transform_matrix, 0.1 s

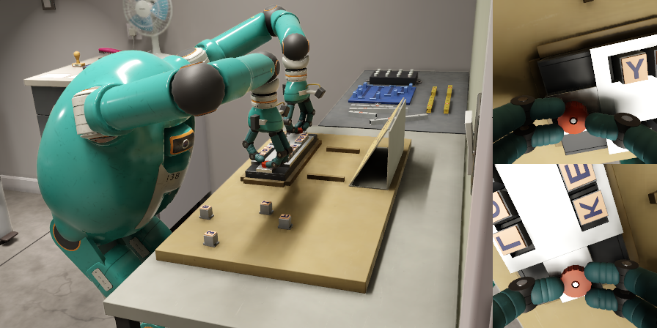R 395 -38 64, -1 1 -100, 94 -33 -2, 15, tips 0 -17 130, 12 15 131, -12 15 131. L 398 228 64, 1 0 -100, -28 -96 0, 15, tips 0 17 130, 12 -16 131, -12 -16 131. Base. Camera 805 -1203 539, -34 87 -36, 94 35 -6
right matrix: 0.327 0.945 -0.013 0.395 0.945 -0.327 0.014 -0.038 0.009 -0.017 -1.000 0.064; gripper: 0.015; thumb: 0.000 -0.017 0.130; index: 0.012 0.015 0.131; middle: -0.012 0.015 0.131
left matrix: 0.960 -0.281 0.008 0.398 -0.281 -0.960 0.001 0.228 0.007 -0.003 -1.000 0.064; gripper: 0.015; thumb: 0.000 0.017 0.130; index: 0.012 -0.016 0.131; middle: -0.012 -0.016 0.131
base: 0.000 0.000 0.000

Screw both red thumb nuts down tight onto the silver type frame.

right matrix: 0.372 0.928 -0.011 0.394 0.928 -0.372 0.015 -0.039 0.010 -0.016 -1.000 0.062; gripper: 0.001; thumb: 0.000 -0.001 0.119; index: 0.012 0.002 0.123; middle: -0.012 0.001 0.122
left matrix: 0.799 -0.601 0.008 0.399 -0.601 -0.799 -0.003 0.228 0.008 -0.002 -1.000 0.062; gripper: 0.001; thumb: 0.000 0.000 0.118; index: 0.012 0.000 0.123; middle: -0.012 0.000 0.122
